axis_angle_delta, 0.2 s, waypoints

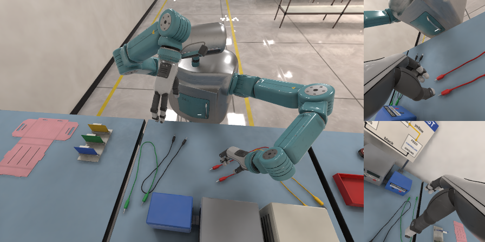R 494 45 1189, 0 0 -100, 100 0 0, 96, tips 15 -12 123, 21 106 124, 4 106 125. L 492 288 944, 10 -7 -99, 50 87 -1, 28, tips 15 -25 125, 21 -68 125, 4 -68 125. Base. Camera 810 245 1556, -57 -29 -77, -41 91 -4

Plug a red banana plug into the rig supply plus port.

right position: 0.0 0.0 0.0
left position: 0.8 -1.2 -3.0; rotation: -0.04 -0.09 -1.00 11.6; gripper: 2.8; thumb: 0.0 0.0 -0.1; index: 0.0 0.0 0.0; middle: 0.0 0.0 0.0
base: 0.0 0.0 0.0
